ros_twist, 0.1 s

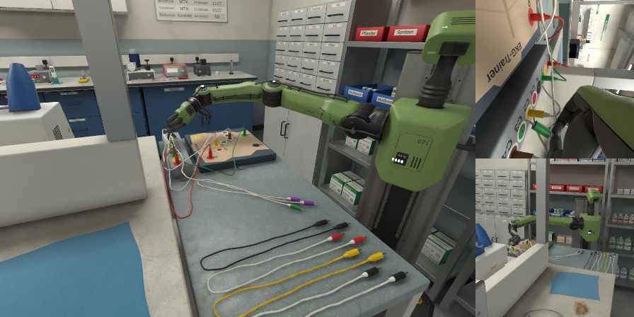R 496 -723 92, 71 -46 -53, 60 79 12, 0, tips 16 38 107, 19 51 108, 7 45 63, -10 43 56. Base. Camera 942 61 411, -66 -61 -45, -68 73 1

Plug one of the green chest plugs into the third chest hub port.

twist: {linear: {x: 0.049, y: -0.048, z: -0.008}, angular: {x: -0.04, y: -0.11, z: -0.52}}
gripper: {position: 0.000}
thumb: {thumb_x: 0.000, thumb_y: 0.000, thumb_z: 0.000}
index: {index_x: 0.000, index_y: 0.000, index_z: 0.000}
middle: {middle_x: 0.000, middle_y: 0.000, middle_z: 0.000}
ring: {ring_x: 0.000, ring_y: 0.000, ring_z: 0.000}
cmd_vel: {linear: {x: 0.000, y: 0.000}, angular: {z: 0.00}}
